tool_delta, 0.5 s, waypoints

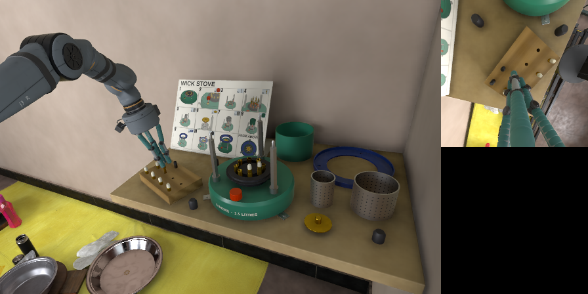R -240 442 778, 23 97 2, 54 -11 -84, 13. Base. Camera 523, -5 46 88, 99 11 0

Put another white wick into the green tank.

R627623462505503472494 B500500500
